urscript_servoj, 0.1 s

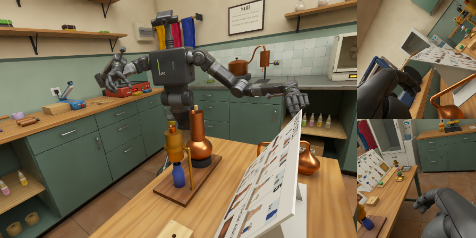R joints 73 34 -64 111 44 -67 104, 528 -3 345, 18 70 -69, 97 -25 0, 66, tips 15 6 125, 23 87 126, 6 87 125, -10 40 66, -21 39 60. L joints -7 47 52 63 105 -56 -88, 368 729 172, 67 17 -72, -74 17 -65, 54, tips 15 -12 124, 24 -81 125, 7 -82 126, -10 -40 66, -22 -39 59. Torso joints 341. Base. Camera 1160 595 446, -84 -43 -33, -42 90 -11
servoj([1.2819, 0.5945, -1.1134, 1.9355, 0.7681, -1.1724, 1.8157]) # right
rq_move(80) # right
set_thumb([0.015, 0.006, 0.125]) # right
set_index([0.023, 0.087, 0.126]) # right
set_middle([0.006, 0.087, 0.125]) # right
set_ring([-0.010, 0.040, 0.066]) # right
set_little([-0.021, 0.039, 0.060]) # right
servoj([-0.1214, 0.8129, 0.9086, 1.1020, 1.8396, -0.9693, -1.5306]) # left
rq_move(112) # left
set_thumb([0.015, -0.012, 0.124]) # left
set_index([0.024, -0.081, 0.125]) # left
set_middle([0.007, -0.082, 0.126]) # left
set_ring([-0.010, -0.040, 0.066]) # left
set_little([-0.022, -0.039, 0.059]) # left
set_torso([0.341])
set_base([0.000, 0.000, 0.0000])

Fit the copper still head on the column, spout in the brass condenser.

servoj([1.2807, 0.5964, -1.1127, 1.9321, 0.7708, -1.1684, 1.8119]) # right
rq_move(79) # right
set_little([-0.021, 0.039, 0.059]) # right
servoj([-0.1220, 0.8120, 0.9068, 1.1072, 1.8376, -0.9661, -1.5273]) # left
set_little([-0.021, -0.039, 0.059]) # left
set_base([-0.024, 0.027, -0.0766])
